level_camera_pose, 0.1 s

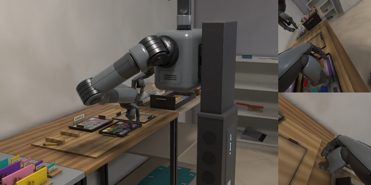R -11 480 2190, 0 100 1, -81 -1 59, 16, tips 17 30 124, 25 63 124, 6 63 124, -13 40 67. L -38 573 1868, 1 100 1, -33 1 -95, 36, tips 16 -11 123, 27 -82 126, 6 -45 64, -14 -42 57. Base. Camera 611, 0 21 98, 100 1 0
R497620797500600501419499559016t500500500i500500500m500500500r500500500 L491643717501600501467501405036t500500500i500500500m500500500r500500500 B500500500

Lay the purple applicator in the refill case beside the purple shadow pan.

Rr500500499 L491643717501600501467501405035t501502500i500498499m500501507r500502506
